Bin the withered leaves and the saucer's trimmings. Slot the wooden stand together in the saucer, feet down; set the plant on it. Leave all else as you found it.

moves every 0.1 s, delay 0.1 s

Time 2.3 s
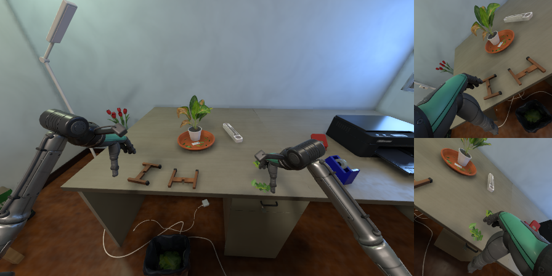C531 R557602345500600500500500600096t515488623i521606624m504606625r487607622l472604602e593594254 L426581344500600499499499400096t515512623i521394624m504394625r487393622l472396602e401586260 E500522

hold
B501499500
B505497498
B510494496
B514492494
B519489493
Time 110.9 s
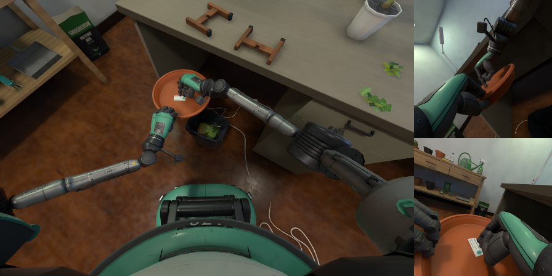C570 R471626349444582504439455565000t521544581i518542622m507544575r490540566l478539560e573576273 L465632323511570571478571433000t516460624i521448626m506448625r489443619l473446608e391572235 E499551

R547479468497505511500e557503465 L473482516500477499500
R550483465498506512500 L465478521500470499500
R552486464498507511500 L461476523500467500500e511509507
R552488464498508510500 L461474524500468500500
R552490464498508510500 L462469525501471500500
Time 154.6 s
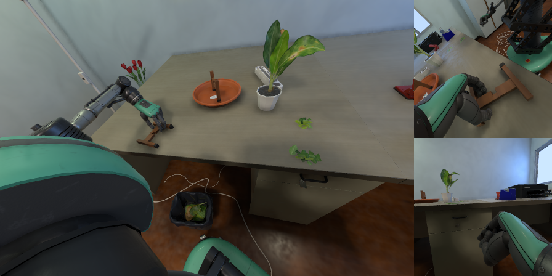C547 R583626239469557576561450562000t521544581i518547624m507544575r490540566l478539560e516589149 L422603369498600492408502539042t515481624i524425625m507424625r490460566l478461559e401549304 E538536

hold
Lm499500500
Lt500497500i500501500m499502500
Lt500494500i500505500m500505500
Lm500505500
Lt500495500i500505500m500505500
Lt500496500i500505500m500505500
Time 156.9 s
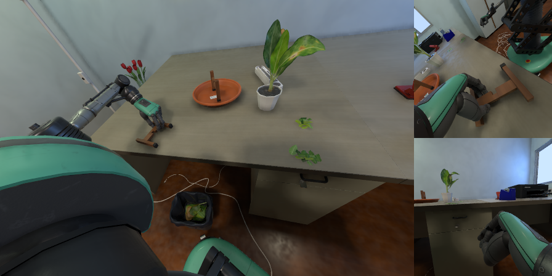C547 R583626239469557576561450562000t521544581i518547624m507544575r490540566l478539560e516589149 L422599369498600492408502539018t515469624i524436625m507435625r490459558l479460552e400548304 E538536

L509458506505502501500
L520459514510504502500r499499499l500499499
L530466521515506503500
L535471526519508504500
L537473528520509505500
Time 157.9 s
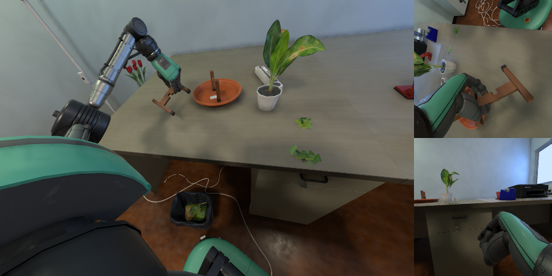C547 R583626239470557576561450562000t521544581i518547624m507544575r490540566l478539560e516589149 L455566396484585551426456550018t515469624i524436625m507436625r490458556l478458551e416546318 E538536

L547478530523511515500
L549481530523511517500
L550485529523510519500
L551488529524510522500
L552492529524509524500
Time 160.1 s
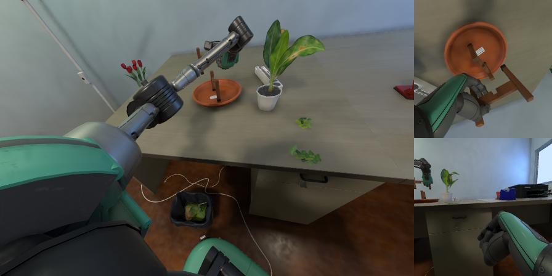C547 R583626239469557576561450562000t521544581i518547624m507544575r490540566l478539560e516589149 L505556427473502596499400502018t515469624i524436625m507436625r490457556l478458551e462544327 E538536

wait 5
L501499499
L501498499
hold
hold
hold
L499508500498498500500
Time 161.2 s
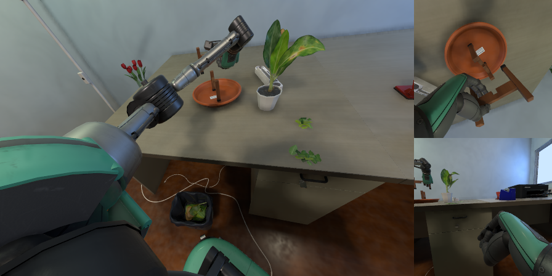C547 R583626239469557576561450562000t521544581i518547624m507544575r490540566l478539560e516589149 L506556427473502596499400502018t515469624i524436625m507436625r490457556l478458551e462544327 E538536

L498516500497496500500
L498522500497495500500
L499524500498496500500
L500527500
L500529500499499500500
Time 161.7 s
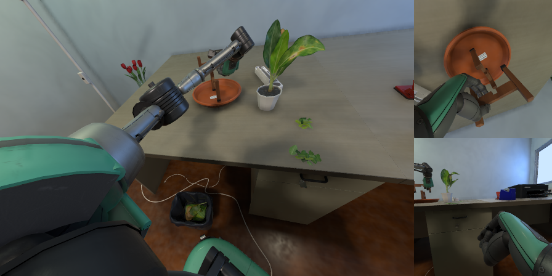C547 R583626239469557576561450562000t521544581i518547624m507544575r490540566l478539560e516589149 L505567427467506594499400506018t515469624i524436625m507436625r490457556l478458551e466547326 E538536

L500529499
L500526499
L499520500
L500514500
L500507499
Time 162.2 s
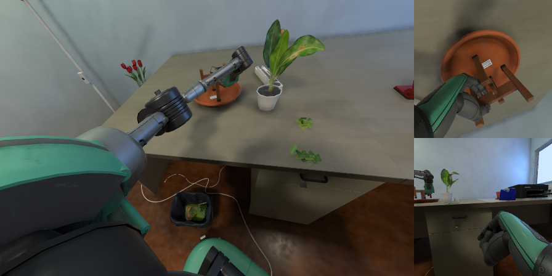C547 R583626239469557576561450562000t521544581i518547624m507544575r490540566l478539560e516589149 L505580426466507594499400507018t515469624i524436625m507436625r490457556l478458551e467551325 E538536

L500502499
hold
hold
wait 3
L500501500501500500500
L500502500
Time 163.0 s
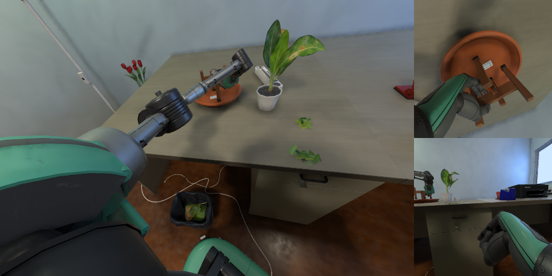C547 R583626239469557576561450562000t521544581i518547624m507544575r490540566l478539560e516589149 L505581426466507594499400507018t515469624i524436625m507436625r490457556l478458551e467552325 E538536

L500503500501500500500
L500503500
L500503500501500500500
L500502500
L500501500501500500500
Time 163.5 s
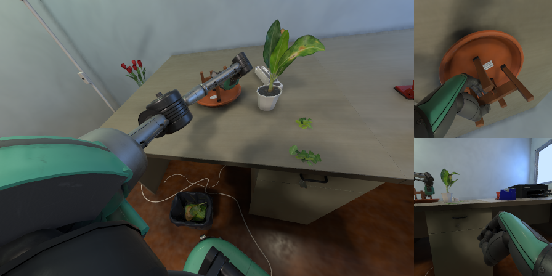C547 R583626239469557576561450562000t521544581i518547624m507544575r490540566l478539560e516589149 L505582427466505594499400505018t515469624i524436625m507436625r490457556l478458551e467553324 E538536

hold
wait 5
L500500500
L499500500499499500500
L500500499
hold
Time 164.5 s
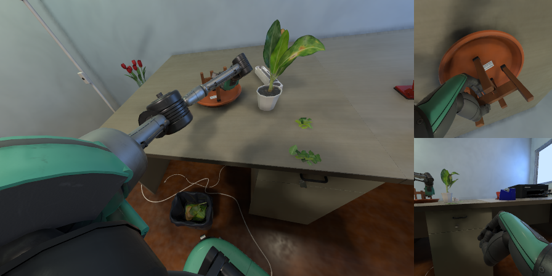C547 R583626239469557576561450562000t521544581i518547624m507544575r490540566l478539560e516589149 L504583427466505594499400505018t515469624i524436625m507436625r490457556l478458551e467552324 E538536

hold
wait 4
L499500500
L499502500
L500503500
L500504500
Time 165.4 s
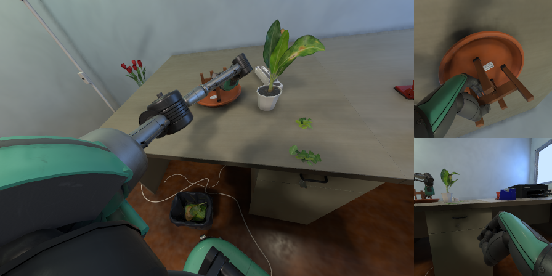C547 R583626239469557576561450562000t521544581i518547624m507544575r490540566l478539560e516589149 L505584426466505594499400505018t515469624i524436625m507436625r490457556l478458551e468553324 E538536

L500504500
L500505500
L500506500
L500507500
L499507500
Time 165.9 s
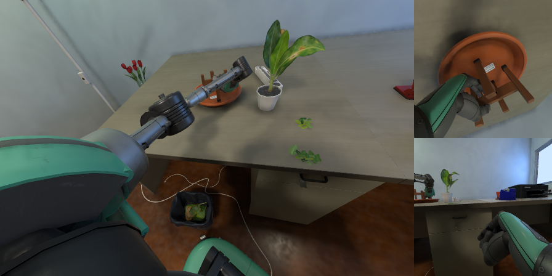C547 R583626239469557576561450562000t521544581i518547624m507544575r490540566l478539560e516589149 L505586427466505594499400505018t514470624i524437625m507436625r490457556l478458551e468554324 E538536

L500506500
L500505500
L500506500t507465484
L500506500
L500506500
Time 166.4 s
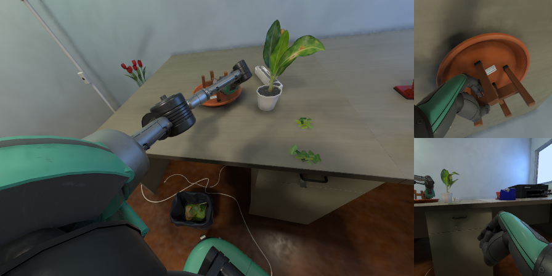C547 R583626239469557576561450562000t521544581i518547624m507544575r490540566l478539560e516589149 L505589427465505594499400505018t514470624i524437625m507436625r490457556l478458551e469555323 E538536

L500505500
hold
hold
L501500501
hold
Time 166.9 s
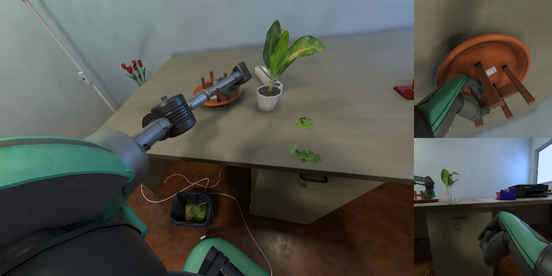C547 R583626239470557576561450562000t521544581i518547624m507544575r490540566l478539560e516589149 L504590427465505594499400505018t515471624i524438625m507437625r490457556l478458551e469555323 E538536

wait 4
L501501499
Lt507463484m499515493
hold
hold
L500500500500500500500
hold
hold
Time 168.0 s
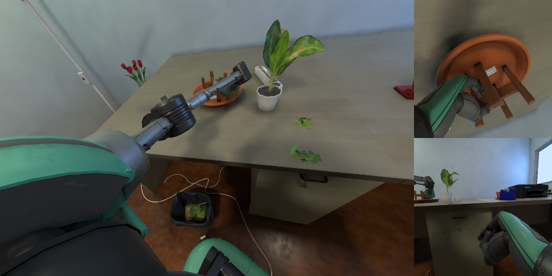C547 R583626239469557576561450562000t521544581i518547624m507544575r490540566l478539560e516589149 L504590427465505594499400505019t515472624i524438625m507437625r490457556l478458551e469555323 E538536

hold
Lt504477492i498510496m499510496
Lt501496499i500502499m500502499
Lt500501500i500499500m500499500
Lt500501500i500499500m500499500
Lt500501500i500498500m500498500
Lt500501500i500497500m500497500
Lt500506500i500493501m500493500r500501502l500501502
Lr500503504l500501503
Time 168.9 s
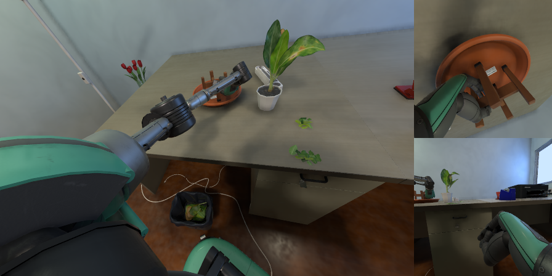C547 R583626239469557576561450562000t521544581i518547624m507544575r490540566l478539560e516589149 L504590426465505594499400505026t515475625i525434625m507433625r490457556l478458551e469555323 E538536

Lt500503500i499495500r500502506l501502506
Lr500500504l500500504
Lr500500503l500500502
Lr500500502l500500502
Lr500500502
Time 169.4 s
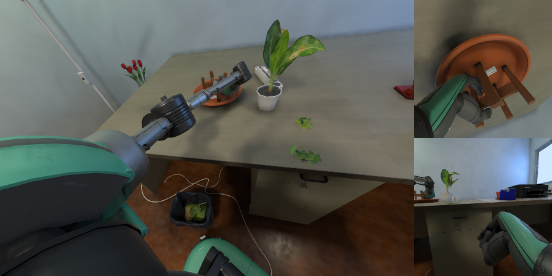C547 R583626239469557576561450562000t521544581i518547624m507544575r490540566l478539560e516589149 L504590426465505594499400505036t515479625i524428625m507428625r490459564l478460558e469555323 E538536

Lr500500502
Lr500500502l501500501
Ll501500501
hold
L501499496l500501501
L505498487
L508494478
L510488472
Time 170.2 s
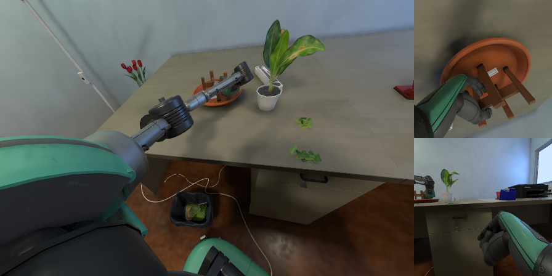C547 R583626239469557576561450562000t521544581i518547624m507544575r490540566l478539560e516589149 L506589421466505594499400505036t515479625i524428625m507428625r490459566l478461559e465557323 E538536

L511481470
L511475470
L509472472
L508476478
L505484485
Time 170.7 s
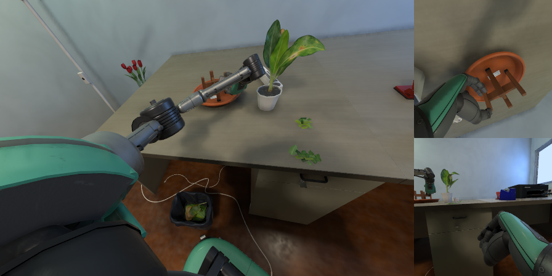C547 R583626239469557576561450562000t521544581i518547624m507544575r490540566l478539560e516589149 L512577407466505594499400505036t515479625i524428625m507428625r490459566l478461559e460557324 E538536

L502492493
hold
hold
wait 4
Lt505498500i501496501m499499500
Lt529483497i502480500m500487503r500501507l501500501
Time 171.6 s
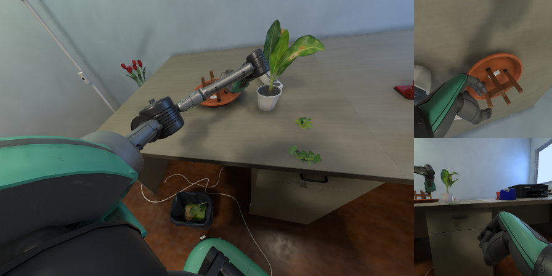C547 R583626239469557576561450562000t521544581i518547624m507544575r490540566l478539560e516589149 L512575405465505594499400505036t515479625i524427625m507428625r490459566l478461559e460556324 E538536

Lt548463485i502458493m500459501r499493532l500500514
Lt545446468i502442477m499442492r494453553l492477541
Lt518440457i501454474m498442478r494408531l481435536
Lt491451462i500477483m498466481r494411499l479424511
Lt485472479i500492492l488445487
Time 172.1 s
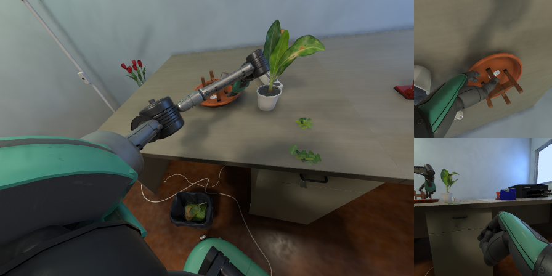C547 R583626239469557576561450562000t521544581i518547624m507544575r490540566l478539560e516589149 L512575405465505594499400505038t570414587i527363603m505360614r484390620l465417605e460556324 E538536

Lt493492494i499501502m499497497l498480488
Lt499507506i495522518m499514508r500506504
Lt495521513i490554528m499567510r502543516l503520511
Lt484534512i492578520m501590483r505585497l511560508
Lt472542502i497563506m502573457r507582460l517574478
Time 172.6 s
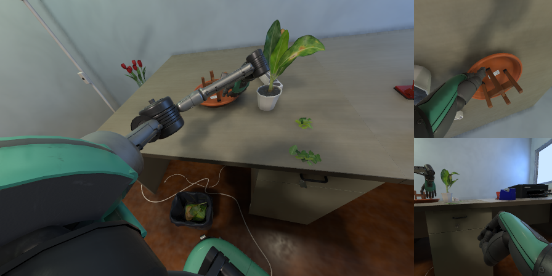C547 R583626239469557576561450562000t521544581i518547624m507544575r490540566l478539560e516589149 L512575405465505594499400505000t554412586i518398625m503405625r484393619l461396600e460556324 E538536

Lt472537494i500535498m505531460r506547451l513552461
Lt482524496m501507478r502512470l509516464
Lt491510498l503501484
Lt497503498i501504499m500500495r500500494l501499494
L499497501499499494500t498502499i501504499l500500498
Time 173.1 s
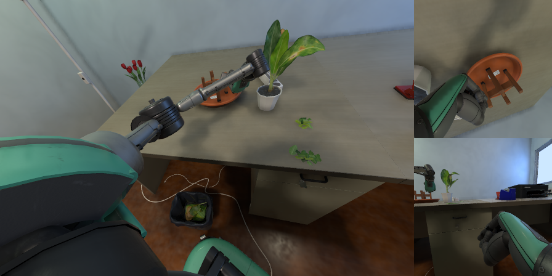C547 R583626239469557576561450562000t521544581i518547624m507544575r490540566l478539560e516589149 L512575405466505594499400505000t523454583i517448626m506456576r490460571l478461561e460556324 E538536

L498492503498498485500t498502499
L495487505497497475500t498501499
L491482507495495465500
L490479509494493458500t500500499
L489479510494491456500
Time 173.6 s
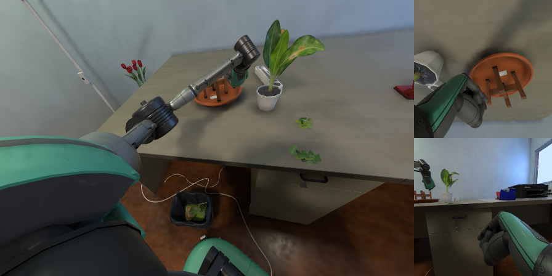C547 R583626239469557576561450562000t521544581i518547624m507544575r490540566l478539560e516589149 L510570408466525591458410509000t521456581i517452625m506456574r490460566l478461560e451556325 E538536

L490481511493488457500
L489483512492486458500
L490485512492484459500
L489487512491482460500
L489489512489480462500
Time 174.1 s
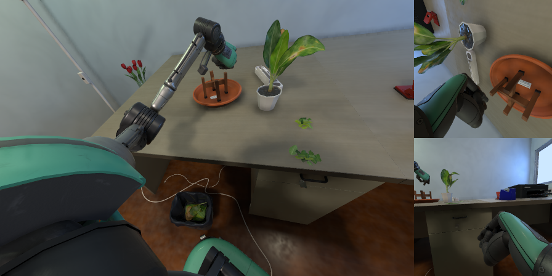C547 R583626239469557576561450562000t521544581i518547624m507544575r490540566l478539560e516589149 L505562413478560577406467499000t521456580i517452625m506456574r490460566l478461560e444560323 E538536

L489492513488478464500
L489496515486475466500
L489500516485473468500
L489504516483473471500
L490507515482474474500
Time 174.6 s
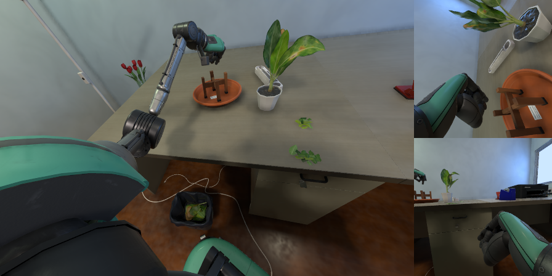C547 R583626239469557576561450562000t521544581i518547624m507544575r490540566l478539560e516589149 L500561420495586552413522456000t521456580i517452625m506456574r490460566l478461560e446563322 E538536

L490509515481474477500
L491511515481475480500
L493516512484481485500
L496522507491489492500
L498521503496495497500
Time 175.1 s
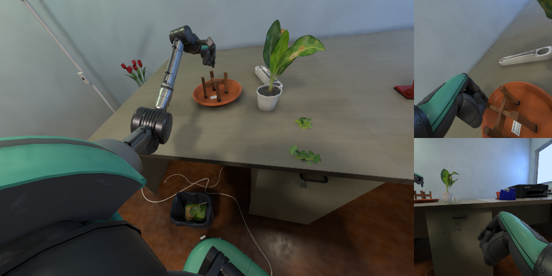C547 R583626239469557576561450562000t521544581i518547624m507544575r490540566l478539560e516589149 L496568426513596523449527418000t521456580i517452625m506456574r490460566l478461560e452561323 E538536

hold
hold
L500499499
hold
hold
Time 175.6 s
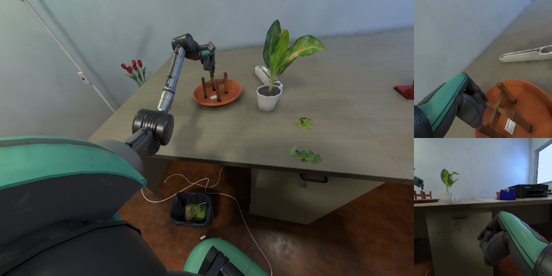C547 R583626239469557576561450562000t521544581i518547624m507544575r490540566l478539560e516589149 L496572426514597522451526417000t521456580i517452625m506456574r490460566l478461560e452562322 E538536

hold
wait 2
L501508499501501501500
L502516498
L502520499500501500500
L500518500500501500500
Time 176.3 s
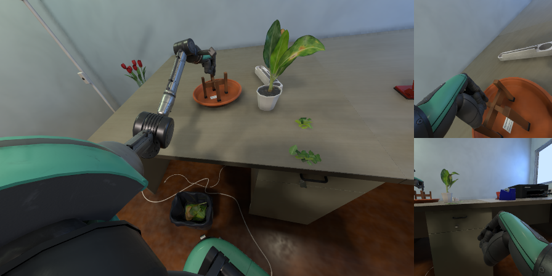C547 R583626239469557576561450562000t521544581i518547624m507544575r490540566l478539560e516589149 L496578426513597522450526417000t521456580i517452625m506456574r490460566l478461560e451565321 E538536

L500511500
hold
hold
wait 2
L499502499
L499504499
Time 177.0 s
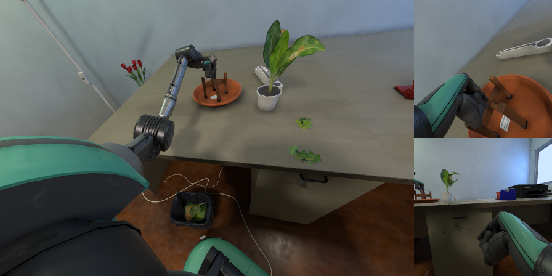C547 R583626239469557576561450562000t521544581i518547624m507544575r490540566l478539560e516589149 L496581426513597522449526418000t521456580i517452625m506456574r490460566l478461560e451566320 E538536

L499505499
L500505500
L500506500
L500506500
L500507499
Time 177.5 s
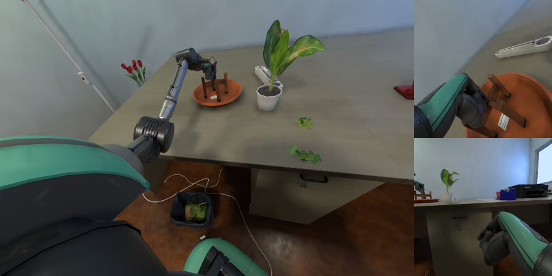C547 R583626239469557576561450562000t521544581i518547624m507544575r490540566l478539560e516589149 L496583426513596523450526418000t521456580i517452625m506456574r490460566l478461560e451567320 E538536

L501509500499500500500
L500510500
L500513500
L500515500i499500500
L501517500
